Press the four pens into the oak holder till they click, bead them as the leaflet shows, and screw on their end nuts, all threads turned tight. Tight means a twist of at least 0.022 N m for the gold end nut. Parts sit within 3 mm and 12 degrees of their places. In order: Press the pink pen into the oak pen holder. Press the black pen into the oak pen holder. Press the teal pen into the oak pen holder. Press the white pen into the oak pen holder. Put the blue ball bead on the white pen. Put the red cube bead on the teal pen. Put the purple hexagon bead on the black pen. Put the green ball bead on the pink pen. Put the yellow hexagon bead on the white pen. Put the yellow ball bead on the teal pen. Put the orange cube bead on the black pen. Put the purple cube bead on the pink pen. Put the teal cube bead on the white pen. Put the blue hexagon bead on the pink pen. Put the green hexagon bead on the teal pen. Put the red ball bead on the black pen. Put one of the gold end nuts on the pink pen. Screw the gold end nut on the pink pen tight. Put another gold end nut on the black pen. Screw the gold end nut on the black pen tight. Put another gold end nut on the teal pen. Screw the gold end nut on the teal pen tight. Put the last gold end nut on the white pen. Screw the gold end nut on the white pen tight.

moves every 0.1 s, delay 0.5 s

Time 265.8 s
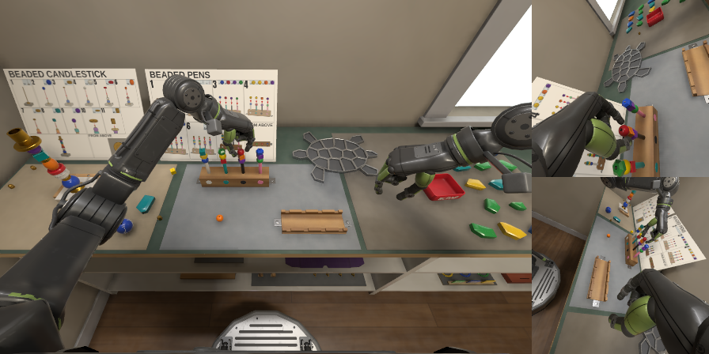C550 R570595320500600499406500535016t515525624i515569625m507543574r490540566l479539559e632550251 L482604362500600500414499448016t515475624i515433625m507456565r490458558l478459553e418587300 E500550

R527512528501518499500t500500501i500499500m500501500r500500501l500500501 L508484488513505504500t500498500i500503500
R528512528500518500500t500498500i500502500r500500501l500500501 L509491486515506504500t500495499i500506499m500500497r500499498l500500498
R527512528500518500500 L508497486515506504500m500500497r500500497
R526512529501519499500m500500501 L508500487516506504500t499502500i499498500m500500501r500500501l500500501
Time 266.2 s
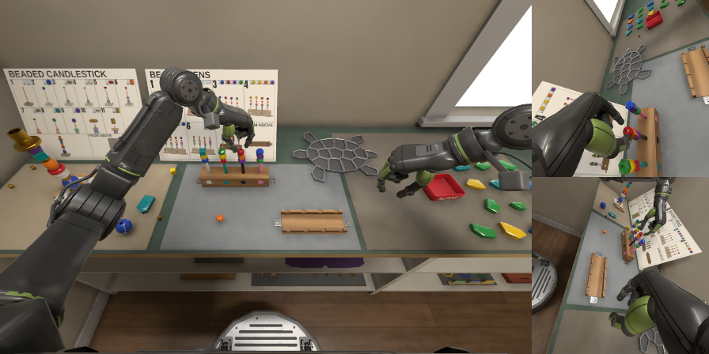C550 R573596323499600499409500542012t515527624i515567625m506543574r490540566l479539559e632550251 L483599362500600501413500450011t515471624i515435625m506456573r490460565l479461559e418585301 E500550

R527511529501519499500 L507505488516507504500i499495501m500500502r500500502
R527511528501518499500 L506508489516507504500r500500502
R527512528501518499500 L505512490516507504500t500502501m500500501
R527512529500519499500 L504515492516507504500
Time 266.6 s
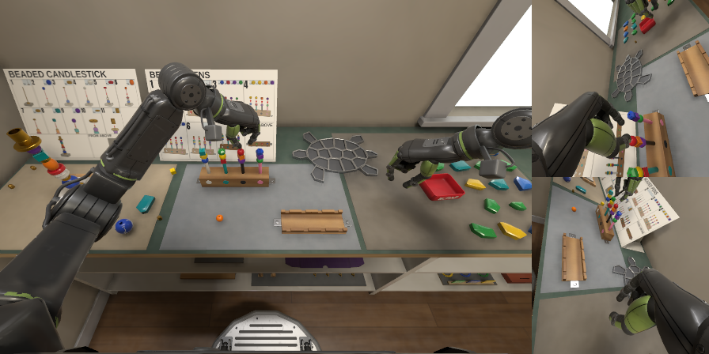C550 R585602336499600499424500564012t515528624i516566625m506544574r490540566l478539560e631551252 L486593358495598521409505459006t515468623i516439625m506456572r490460565l479461558e416584300 E500550

R527512529500519499500 L504516493516506504500
R527512529501519499500e493501518 L504516492516506504500
R527512528501518499500e491503521 L503517492516507504500
R527510528501518499500e489506522 L503517492516507504500
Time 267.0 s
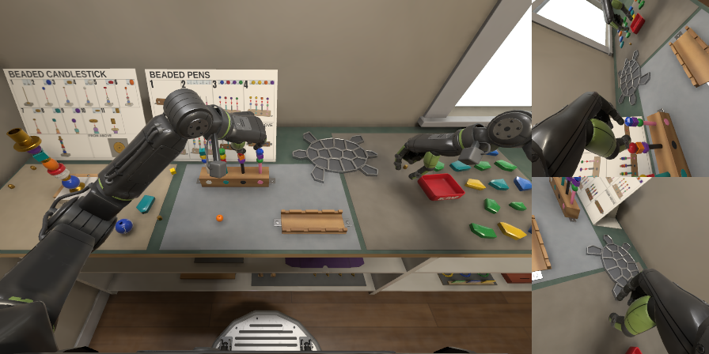C550 R598608349499600500445500583013t515527624i516567625m506544574r490540566l478539560e630553257 L490596354493589545405508470010t515471624i515435625m506456574r490460566l479461560e413589296 E500550

R526512527501519499500e488506523 L503517493516506504500
R525514526501519499500e486508526 L503518493516506504500
R518517519500513499500e486510522 L503517494516507504500
R509520510500506499500e489509514 L503515495516507504500
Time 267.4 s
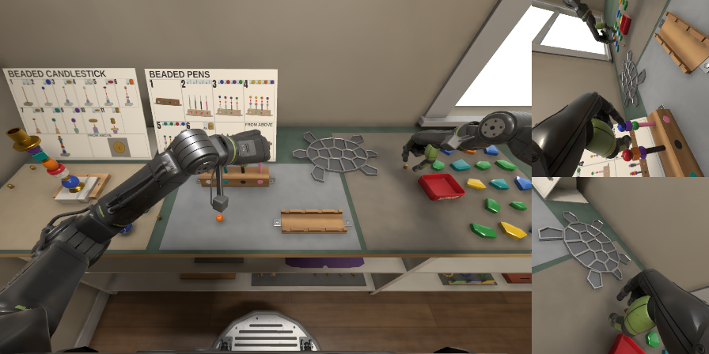C550 R610613362500600500471500596013t515527624i516567625m506544574r490540566l478539560e627554264 L492602352493575566402507481011t515472624i515435625m506457574r490460566l479461560e409595289 E500550

R503518504e493508508 L502515500513505503500
R500512500 L501514507508503502500
R499506499 L500510510504502501500
R499501499501500500500 L500506509
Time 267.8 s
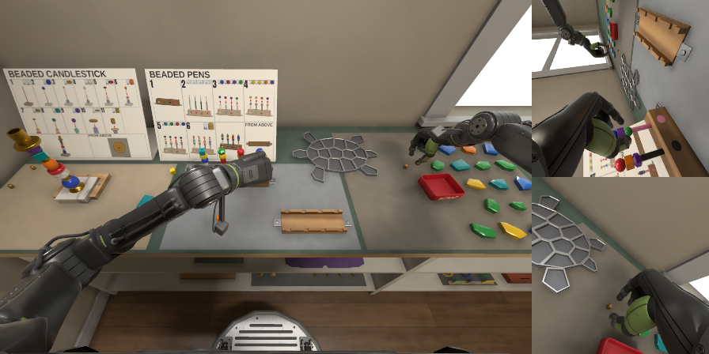C550 R622620374499600500498500600013t515527624i516567625m506544574r490540566l478539560e622558274 L494610349496555583400504493011t515472624i515435625m506457574r490460566l479461560e406602280 E500550

L499502506
hold
hold
hold
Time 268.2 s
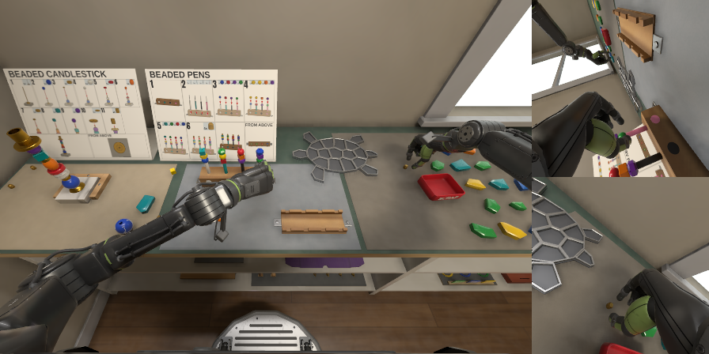C550 R624628376500600499501501600013t515527624i516567625m506544574r490540566l478539560e619561279 L495616351500541591400500500011t515472624i515435625m506457574r490460566l479461560e405605275 E500550

hold
R498498499
R497497500
hold
R498498499
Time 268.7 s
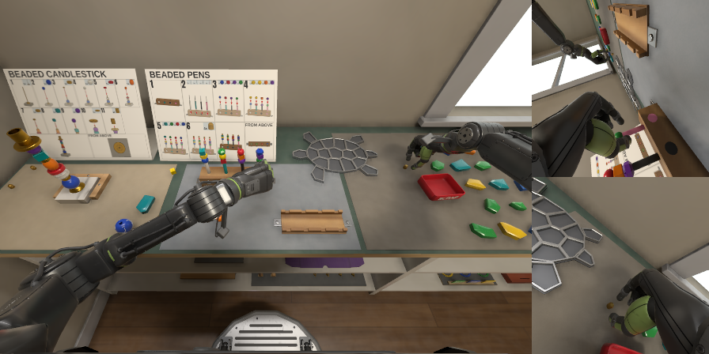C550 R624628376500600500501500600013t515527624i516567625m506544574r490540566l478539560e619562278 L495617353501541591400501501011t515472624i515435625m506457574r490460566l479461560e405605275 E500550

hold
hold
R499499499
R499501500
R499502502
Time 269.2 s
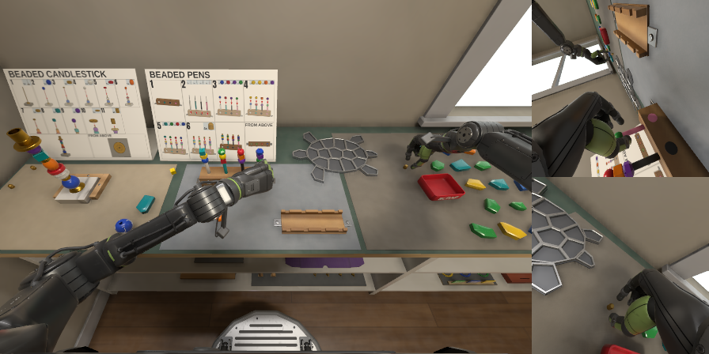C550 R623628376500600500501500600013t515527624i516567625m506544574r490540566l478539560e619561278 L495617354501541591400501501011t515472624i515435625m506457574r490460566l479461560e405605275 E500550

R499503503
R498503502
R499504500
R499504498
R499504498
R499504499
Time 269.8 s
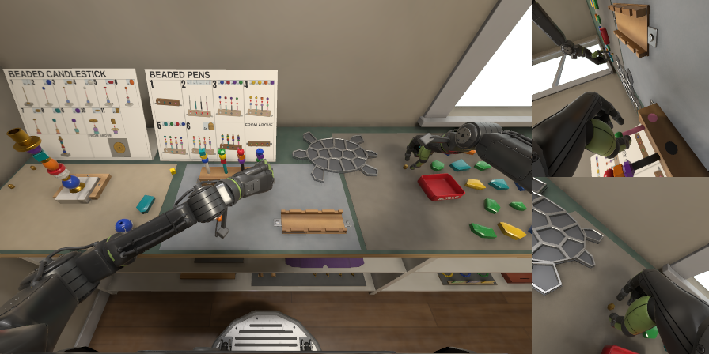C550 R623629377500600500501500600013t515527624i516567625m506544574r490540566l478539560e618562279 L495617354501541591400500501011t515472624i515435625m506457574r490460566l479461560e405605275 E500550

R499504500
R499503499
R499503499
R499504499
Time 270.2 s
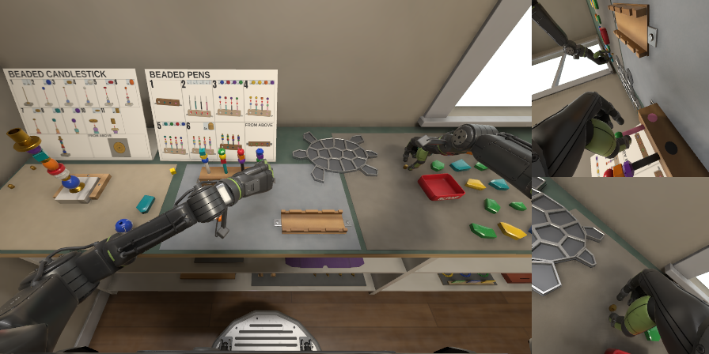C550 R623631377500600500501500600013t515527624i516567625m506544574r490540566l478539560e617563280 L495617353501541591400500501011t515472624i515435625m506457574r490460566l479461560e405605275 E500550

R499498499
R499498498t500502500i499500500
Rt500506499i500495499m500500498r500500498l501500498
Rt500507499i500494499m500500497r500500497
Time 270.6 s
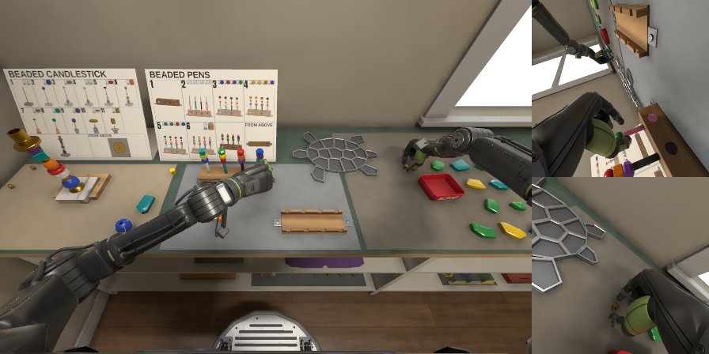C550 R623634377500600500501500600013t515527624i516567625m506544574r490540566l478539560e617565281 L495617353501541591400501501011t515472624i515435625m506457574r490460566l479461560e405605275 E500550

Rm500500497l501500497
Ri500496499m500500497r500500497
Rt500499501i500501501m500500503r500500502l500500502
Rt500500501i500500501r500500503
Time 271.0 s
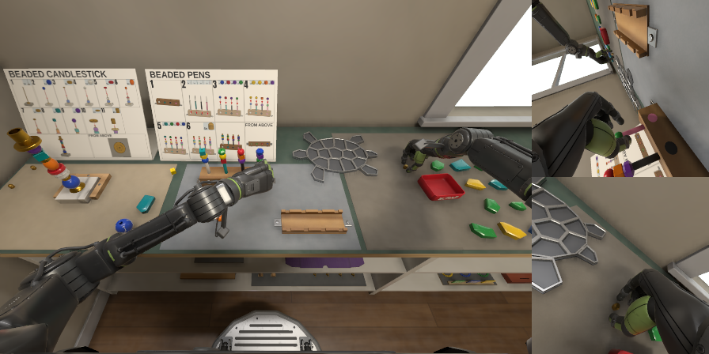C550 R623634378500600500501500600013t515527624i515567625m506544574r490540566l478539560e617565281 L495617354501541591400500501011t515472624i515435625m506457574r490460566l479461560e405605275 E500550

Rt500501501
Rt500503501i500497501
Rt500504500
Rt499505500i500496500
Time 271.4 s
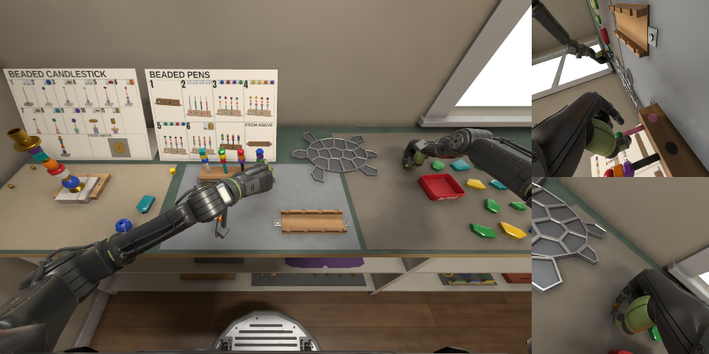C550 R623634377500600500501500600003t515534623i516561624m506544571r490540563l479539557e617565281 L495617353501541591400501501011t515472624i515435625m506457574r490460566l479461560e405605275 E500550

Rt500502499i500497499
Rt500505498i501493498m500500499r500500499l500500499
Rt502509497i502490497m500500497r500500497l500500497
Rt501509497l501500497
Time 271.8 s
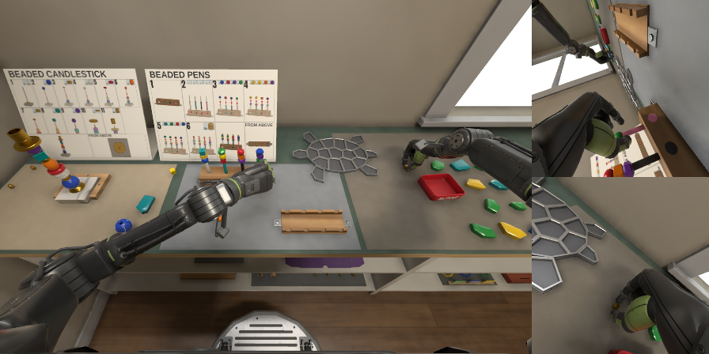C550 R623634378500600500501500600003t515534624i516561625m506544574r490540566l479539559e617565281 L495617353501541591400501501011t515472624i515435625m506457574r490460566l479461560e405605275 E500550

Rm500500497r500500497
Rm500500497r500500497l501501498
Rm500500497l501500498
R499498499t501508498m500500497r500500497l500500498
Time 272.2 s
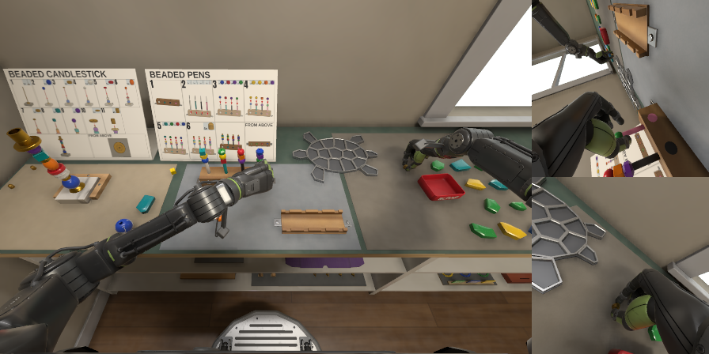C550 R623634378500600500501500600001t515535624i516559626m506544574r490540566l479539559e617565281 L495617354501541591400500501011t515472624i515435625m506457574r490460566l479461560e405605275 E500550

R499490499m500500497r500500497l500500498
R498478499
R490465499500498500500m500500497r500501497l500501498
R480458497500495500500
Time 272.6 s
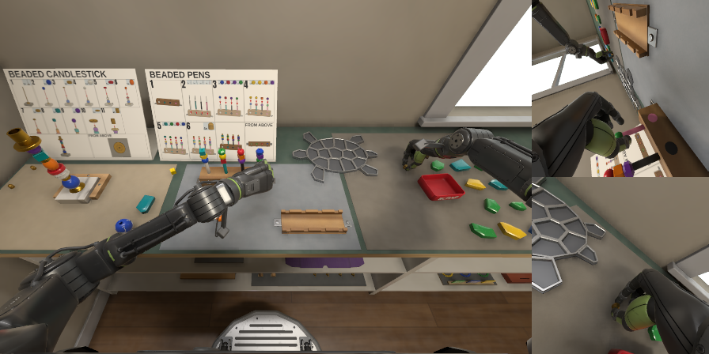C550 R623634378500600500501500600000t515536624i516559626m506544571r490540562l479539556e617565281 L495617354501541591400501501011t515472624i515435625m506457574r490460566l479461560e405605275 E500550

R466464495500491500500t502509497m500500497l500501498
R455477494500488500500
R449485494500486500500m500501498r499501499l500501499e500494501
R448487493499485500500e498493504
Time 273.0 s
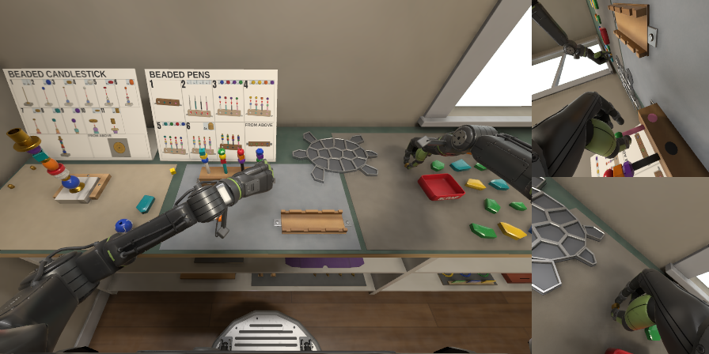C550 R623630377500600500501500600000t515536624i516558626m506544567r490540559l479540553e618563280 L495617353501541591400500501011t515472624i515435625m506457574r490460566l479461560e405605275 E500550

R447487493499485500500
R447487493500486501500t501508498r500502499
R448486493500486501500
R448487493500486500500
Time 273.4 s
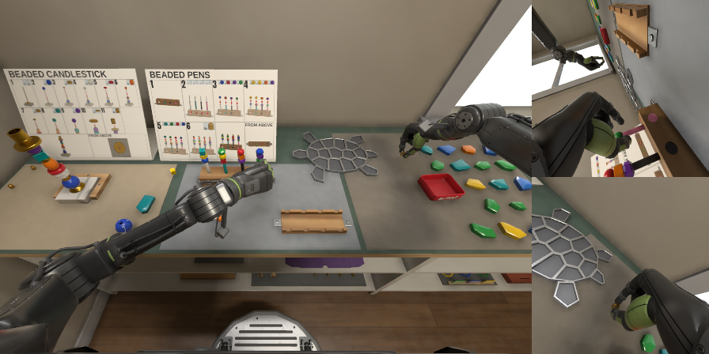C550 R609616376500600500488500599000t515536624i516558626m507544564r490541557l478541551e620558277 L495617354501540591400501501011t515472624i515435625m506457574r490460566l479461560e405605275 E500550

R447487493500486500500e489496515
R448487493500486501500e487495517
R448486493500486501500e485497518
R448487493500485500500e482499520
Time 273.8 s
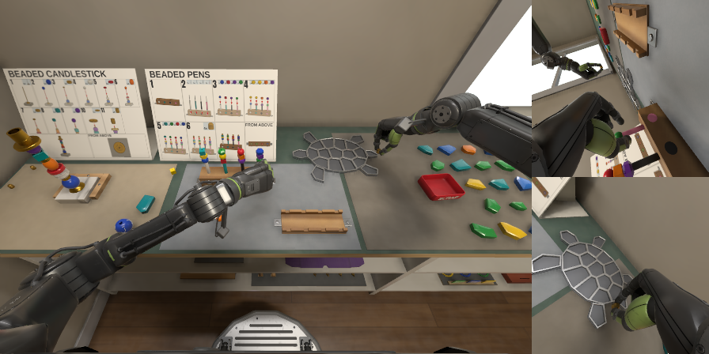C550 R586610373500600500466500594001t516536624i516559626m507545563r490542556l478542551e619555279 L495617353501541591400501501011t515472624i515435625m506457574r490460566l479461560e405605275 E500550

R447487493500485500500e480496521
R448487493500486500500
R448487493500486501500
R448486494500486501500
